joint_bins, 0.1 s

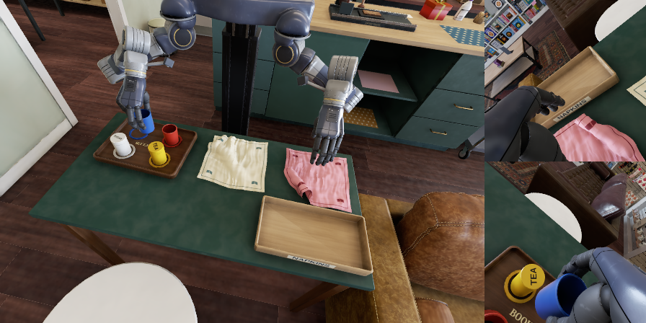R joints 59 67 -59 122 55 -101 39, 442 -224 160, 0 0 -100, 100 6 0, 45, tips 15 14 125, 24 73 126, 6 74 125, -11 43 56, -22 42 51. L joints 77 66 -54 115 64 -97 20, 433 342 170, 0 0 -100, -100 0 0, 96, tips 15 12 123, 21 -106 124, 4 -106 125, -13 -107 122, -28 -104 102. Torso joints 451. Base. Camera 964 166 670, -64 -6 -77, -18 98 8

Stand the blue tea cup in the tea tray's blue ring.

148 129 126 136 135 131 126 80 128 128 128 128 128 128 128 128 128 128 128 128 128 128 128 128 128 128 128 128 128 128 255 128 128 128 128 128 128 128 128 128 128 128 128 128 128 128 128 128 128 128
